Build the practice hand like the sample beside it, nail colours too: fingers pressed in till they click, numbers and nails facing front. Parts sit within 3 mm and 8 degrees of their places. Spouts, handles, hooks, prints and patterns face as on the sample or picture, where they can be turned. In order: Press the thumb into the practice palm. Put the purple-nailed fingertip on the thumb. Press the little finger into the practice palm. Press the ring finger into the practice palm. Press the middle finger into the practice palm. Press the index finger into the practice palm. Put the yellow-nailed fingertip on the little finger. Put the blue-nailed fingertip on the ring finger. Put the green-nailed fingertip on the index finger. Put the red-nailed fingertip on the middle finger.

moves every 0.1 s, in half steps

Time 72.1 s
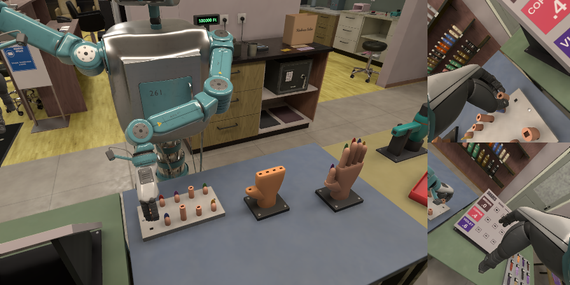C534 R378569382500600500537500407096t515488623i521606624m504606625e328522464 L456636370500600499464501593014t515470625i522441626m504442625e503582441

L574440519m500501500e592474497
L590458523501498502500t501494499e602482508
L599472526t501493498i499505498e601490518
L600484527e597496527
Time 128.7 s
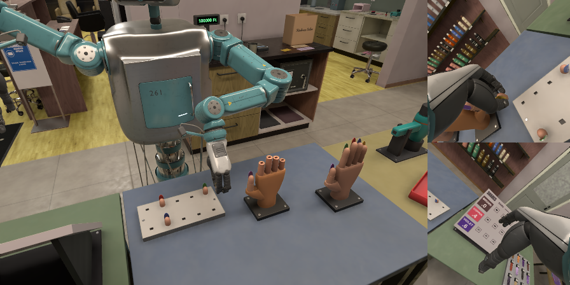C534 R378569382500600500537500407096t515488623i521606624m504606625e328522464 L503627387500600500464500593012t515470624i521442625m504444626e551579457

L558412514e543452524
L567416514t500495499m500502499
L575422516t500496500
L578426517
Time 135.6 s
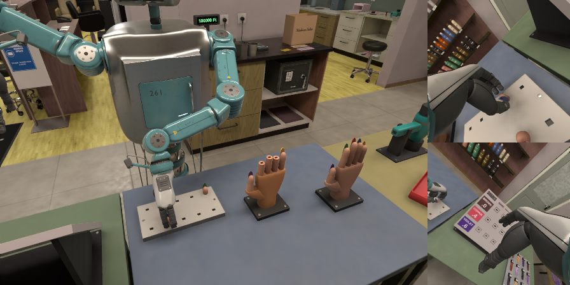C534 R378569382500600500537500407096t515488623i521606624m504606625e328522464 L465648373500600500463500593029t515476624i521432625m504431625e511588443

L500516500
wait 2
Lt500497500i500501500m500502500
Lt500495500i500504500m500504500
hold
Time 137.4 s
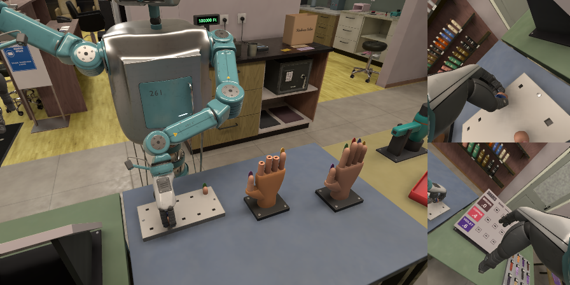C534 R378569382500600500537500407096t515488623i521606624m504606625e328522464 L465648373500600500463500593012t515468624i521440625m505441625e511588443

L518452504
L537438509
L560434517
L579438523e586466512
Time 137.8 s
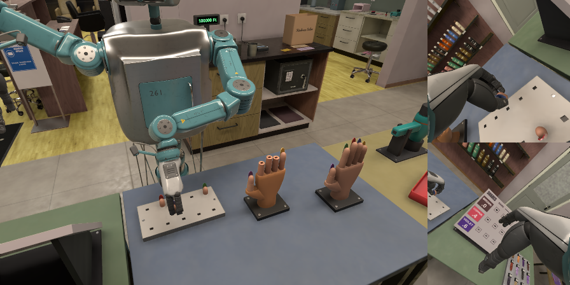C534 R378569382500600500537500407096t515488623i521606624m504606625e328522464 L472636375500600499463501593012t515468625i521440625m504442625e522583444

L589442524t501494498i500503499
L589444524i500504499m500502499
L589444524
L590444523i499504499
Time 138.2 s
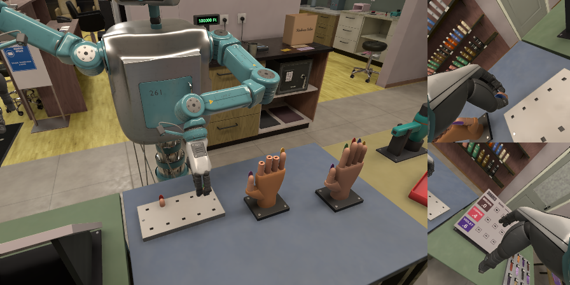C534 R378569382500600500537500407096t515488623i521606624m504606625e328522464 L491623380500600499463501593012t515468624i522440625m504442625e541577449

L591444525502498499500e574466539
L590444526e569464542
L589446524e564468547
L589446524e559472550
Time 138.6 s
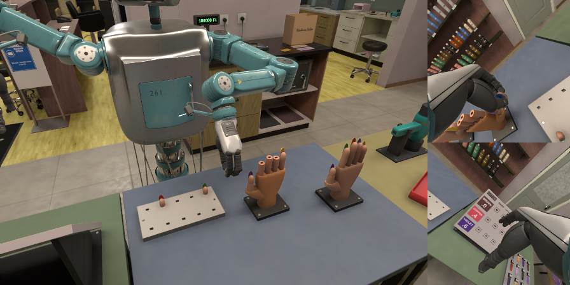C534 R378569382500600500537500407096t515488623i521606624m504606625e328522464 L508613385500600499462501593012t515468624i521440625m504442625e556570459

L589444524e554472552
L589444524e550472554
L587446525e543474554
L583454523e538478552
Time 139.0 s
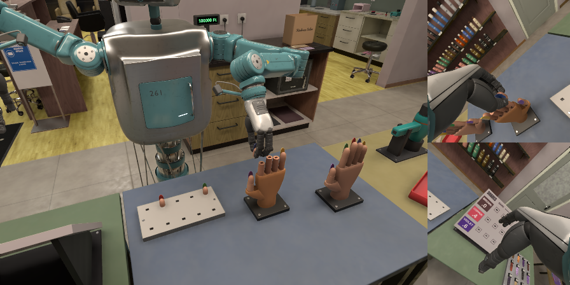C534 R378569382500600500537500407096t515488623i521606624m504606625e328522464 L530600392500600500463500593012t515468624i521440625m504442625e567564471

L574470519500498500500
L562494516
L537512509
L516520505
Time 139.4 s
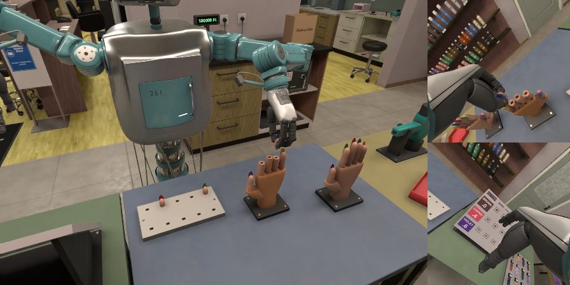C534 R378569382500600500537500407096t515488623i521606624m504606625e328522464 L543597395500600500462500592012t515468624i521440625m504442625e572563479

L503516501
L500506500
hold
hold
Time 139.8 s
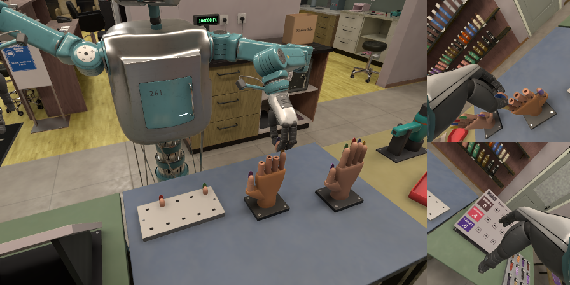C534 R378569382500600500537500407096t515488623i521606624m504606625e328522464 L543599395500600500462500592012t515468624i521440625m504442625e572564480

L498512501495500496500
L497522504492500493500
L497522504
L498516501497500499500
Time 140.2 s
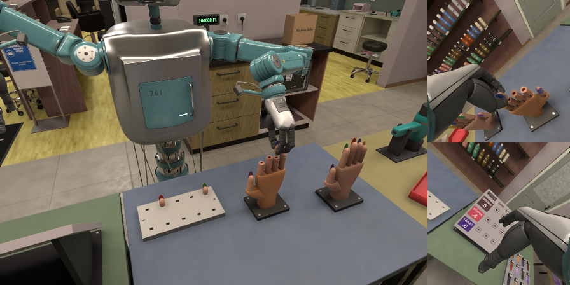C534 R378569382500600500537500407096t515488623i521606624m504606625e328522464 L543602396503600496462505592012t515468624i521440625m504442625e573566481

L500512500
L500508500
L500506500
L500506500
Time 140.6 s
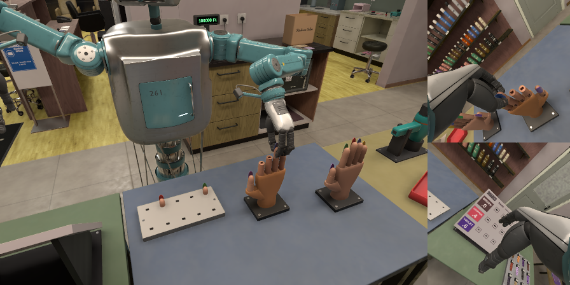C534 R378569382500600500537500407096t515488623i521606624m504606625e328522464 L543604396503600495462505592012t515468624i521440625m504442625e573567481

hold
hold
L501512502t500490498i500507498m500504499
L501518502t501484495i500512496m500506498
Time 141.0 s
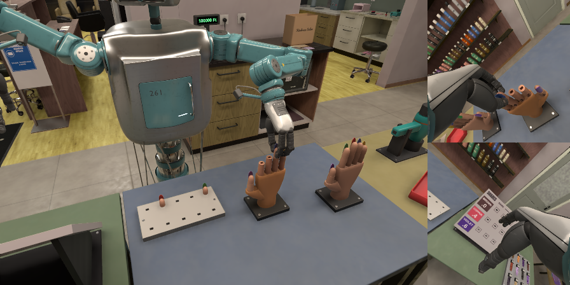C534 R378569382500600500537500407096t515488623i521606624m504606625e328522464 L543605396503600495462506592011t515467624i521441625m504442625e573568481

L501520502t501481494i499513495m500507497
L501522502
L501522502
L501518502
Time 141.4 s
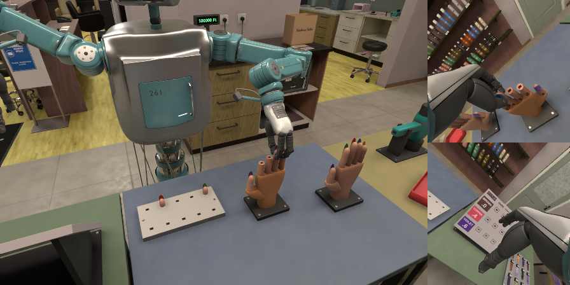C534 R378569382500600500537500407096t515488623i521606624m504606625e328522464 L543607396503600495462506592009t514467624i521442625m504443624e573569482

hold
hold
L501508502t501490497i500506498m500503499
L501500502t500499500i500500501m500500501
L502500499t500501500i500499500m500499500
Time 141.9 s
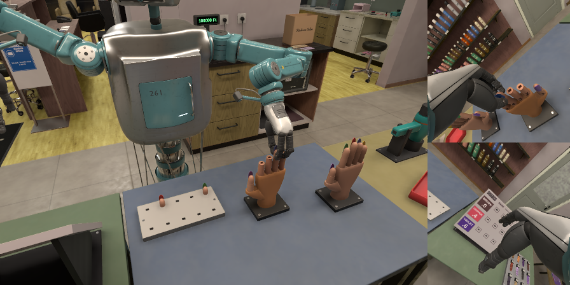C534 R378569382500600500537500407096t515488623i521606624m504606625e328522464 L543607396503600495462505592012t515468624i521440626m503442625e573569482

L502498499t500502500i500499500m500499500
L500486500t500502499i500498499m500498499
L500468500t500502500i500498500m500497500
L500444500t500507500i500493500m500491500e500470496
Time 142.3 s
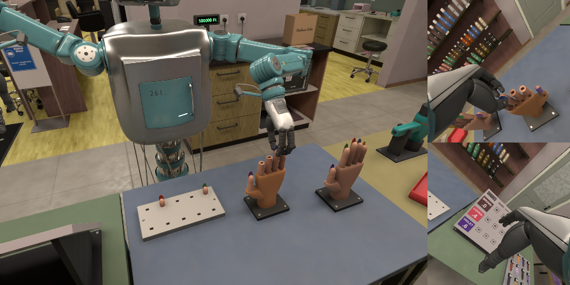C534 R378569382500600500537500407096t515488623i521606624m504606625e328522464 L543602396503600496462505592017t514470624i521438625m503439625e573568481

L496426500t500505500e497460490
L473426506i500495500m501494500
L448444508t501501500
L426492511503502501500
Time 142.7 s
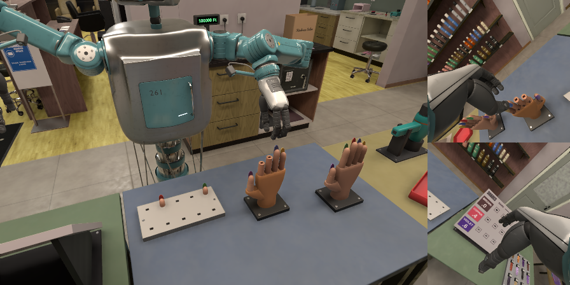C534 R378569382500600500537500407096t515488623i521606624m504606625e328522464 L535589397503600495462505592028t515475624i521432625m504432625e571560478

L416538514504502503500
L418566513504500503500
L422574511503500501500
L423578513503502501500e471532464
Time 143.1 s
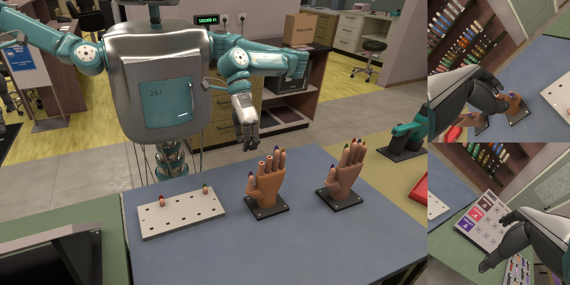C534 R378569382500600500537500407096t515488623i521606624m504606625e328522464 L518603400502600498463503593029t515475624i521432625m504432625e566566469

L424580515504502503500
L427580513
L429580512
L431582511501500502500
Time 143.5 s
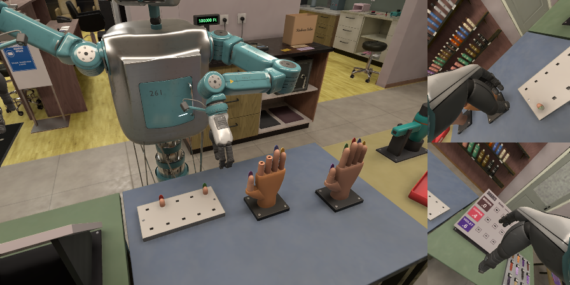C534 R378569382500600500537500407096t515488623i521606624m504606625e328522464 L502620403501600499463501593029t515475624i521432625m504432625e558575462

L437586510504502503500e459546475
L449592507e464546484
L463592507e468548492
L478582505e479544503
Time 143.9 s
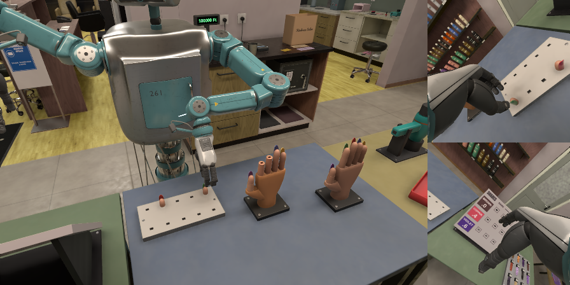C534 R378569382500600500537500407096t515488623i521606624m504606625e328522464 L492639404500600501464499593029t515475624i521432625m504432625e550585458

L492568502e489534508
L500550500
L503534501
L500516500
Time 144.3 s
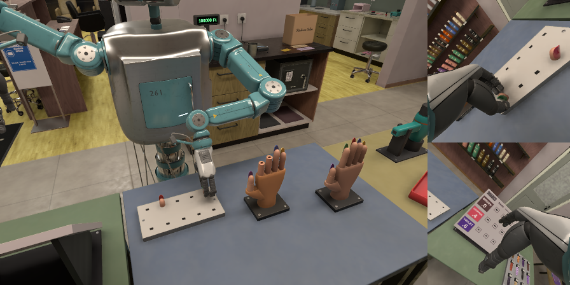C534 R378569382500600500537500407096t515488623i521606624m504606625e328522464 L491649404500600501464499593029t515475624i521432625m504432625e548591460

L500506500
hold
hold
Lt500498500i500503500m500502500
Lt500495500i500505500m500504500
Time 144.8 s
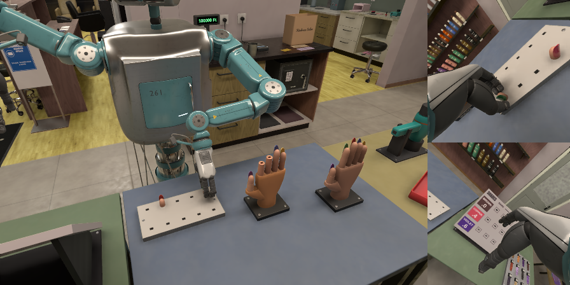C534 R378569382500600500537500407096t515488623i521606624m504606625e328522464 L491649404500600501464499593026t515474624i521433625m504433625e548591460

hold
Lt500496500i500505500m500504500
Lt500497500i500505500m500504500
Lt500497500i500505500m500504500
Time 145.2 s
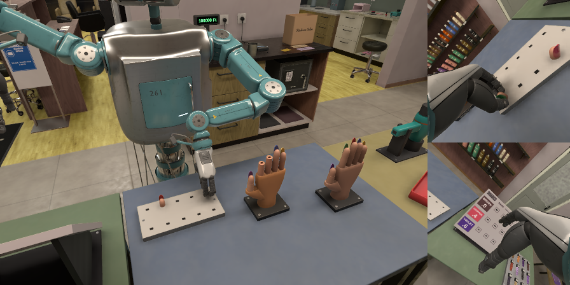C534 R378569382500600500537500407096t515488623i521606624m504606625e328522464 L491649404500600501464499593016t515469624i522439626m504438625e548591460

Lt500497500i500505500m500504500
Lt500501500i500500499m500504500
Li499500499m500504500
Lm500504501
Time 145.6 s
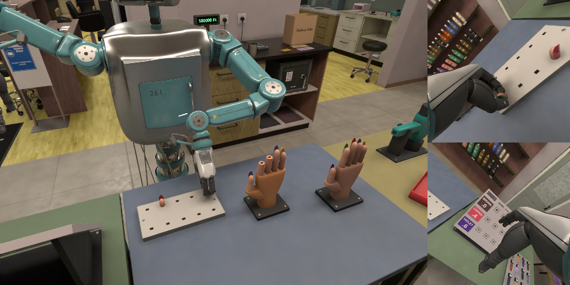C534 R378569382500600500537500407096t515488623i521606624m504606625e328522464 L491649404500600501464499593014t515471624i521440625m504443625e548591460

Li500499500m500504500
Lt500496500i500501500m500500499
L500498500t500494499i500502500
L500484500t500495499
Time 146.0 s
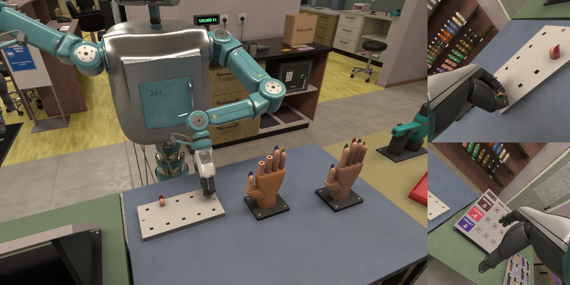C534 R378569382500600500537500407096t515488623i521606624m504606625e328522464 L491649404500600501464499593013t515469624i521440625m504443625e548591460

L502468499t500496499i500503499m500502500
L513444495
L527426492e525456500
L546416484500498500500m500502499e535446506
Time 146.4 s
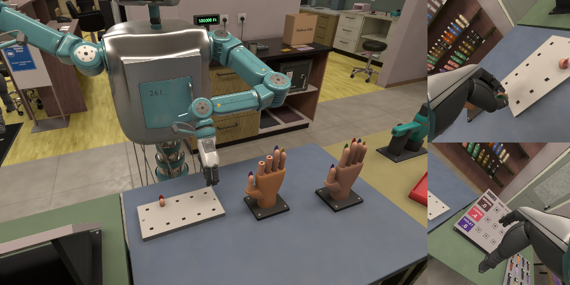C534 R378569382500600500537500407096t515488623i521606624m504606625e328522464 L494638403500600501464499593012t515469624i521440625m504443626e551585459

L562416480e541446516
L570418478e542448523
L572418477
L573418476
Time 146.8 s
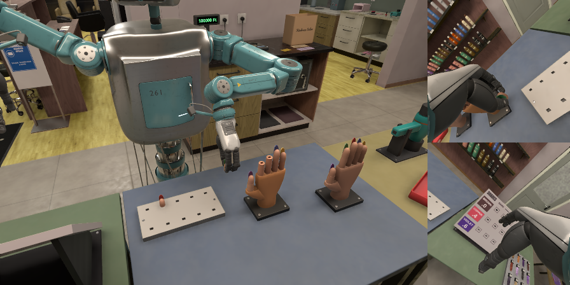C534 R378569382500600500537500407096t515488623i521606624m504606625e328522464 L510618398500600501463499593012t515469624i521441625m504444625e560574464

L573418476500498500500
L572422477
L568426479499498498500
L564440479
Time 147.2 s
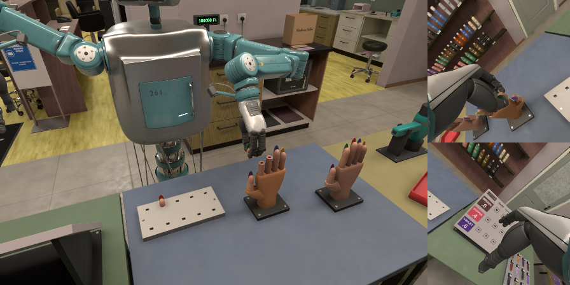C534 R378569382500600500537500407096t515488623i521606624m504606625e328522464 L526601393500600500462500592012t515469624i521441625m504444625e565566469

L554460482e513476516
L536490487e508490511
L518514495e508504510
L506516499
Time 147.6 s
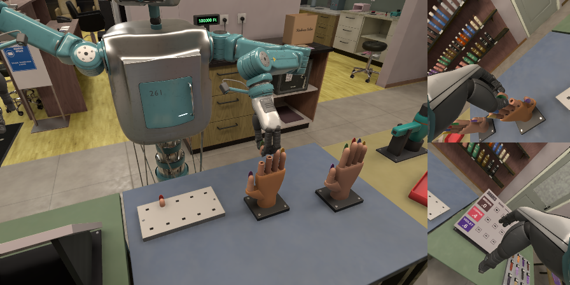C534 R378569382500600500537500407096t515488623i521606624m504606625e328522464 L532600391500600500462500592012t515469624i521441625m504444625e567563471

hold
hold
hold
L500512500
L498524501
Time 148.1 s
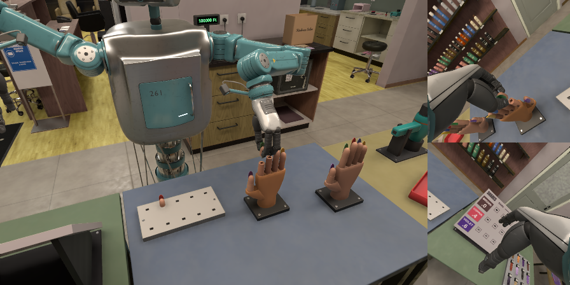C534 R378569382500600500537500407096t515488623i521606624m504606625e328522464 L532601391500600500462500592012t515469624i521441625m504444625e567564471

L499524503
L500514500
L500510500
L500508500
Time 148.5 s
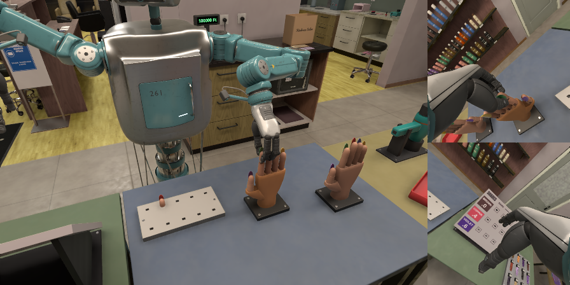C534 R378569382500600500537500407096t515488623i521606624m504606625e328522464 L532605391500600500462500592012t515469624i521441625m504444625e568566472

L500508500
L500506500
hold
L500504500t500495499
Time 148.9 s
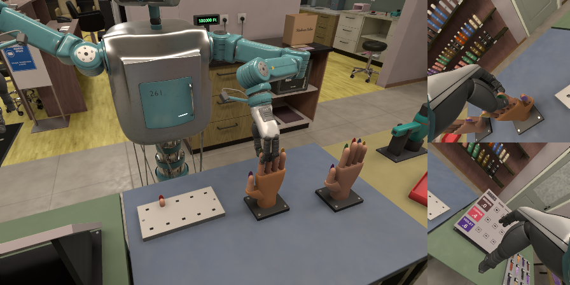C534 R378569382500600500537500407096t515488623i521606624m504606625e328522464 L532606391500600500462500592012t515469624i521441625m504444625e568566472

Li500503499
Lt500494498
Lt500492498i499505499m500502499
L502510499t501487496i499508497m500504498
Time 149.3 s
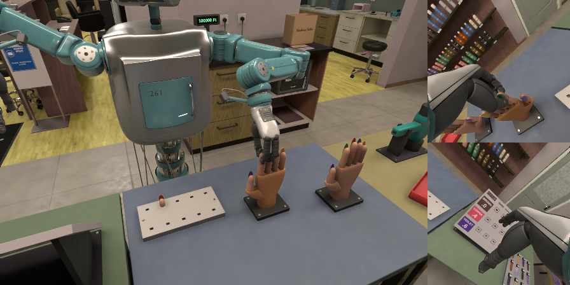C534 R378569382500600500537500407096t515488623i521606624m504606625e328522464 L532606391500600500462500592011t515468624i521441625m504444625e568567472

L503518501t501481494i499512496m501506497
L501520502
L501520502
L501520502
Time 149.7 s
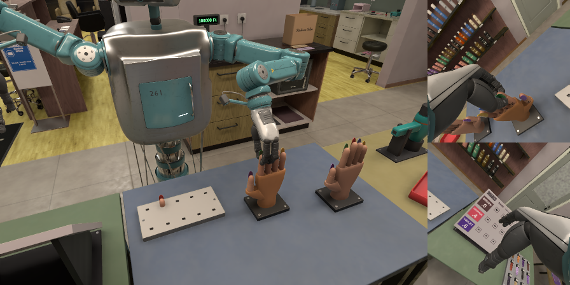C534 R378569382500600500537500407096t515488623i521606624m504606625e328522464 L532608391500600500462501592010t515467624i521442625m505444624e568568472

L501520502
hold
hold
hold
L502508499t501491497i500506498m500503499
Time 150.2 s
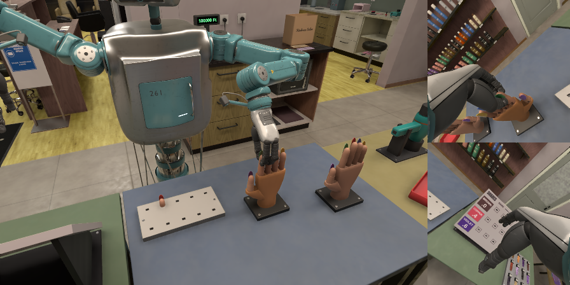C534 R378569382500600500537500407096t515488623i521606624m504606625e328522464 L532608391500600499462501592010t515467624i521442625m505444624e568568472

L502502499t500499500i500500501m500501500
L502500499t500501500i500499500m500499500
L500498500t500501500i500498500m500498500
L500486500t500501500i500498500m500497500
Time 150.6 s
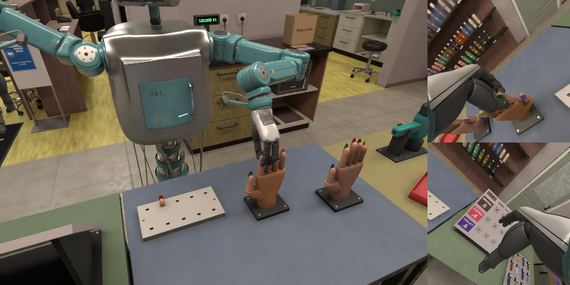C534 R378569382500600500537500407096t515488623i521606624m504606625e328522464 L532608391500600500462500592014t515470624i521440625m505443624e568568472

L500468500t500502500i500497500m500497500
L500442500t500507500i500493500m500490501
L495424498t500506500i500493500e495460491
L468430499t500503500m500493500e487458480
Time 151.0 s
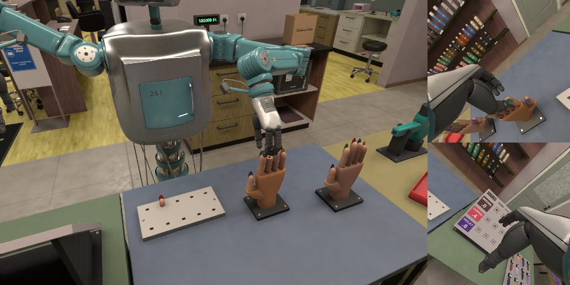C534 R378569382500600500537500407096t515488623i521606624m504606625e328522464 L532597391500600500462500592027t515475624i522434625m505434625e567563471

L439448501
L419492501
L409530500
L408556498
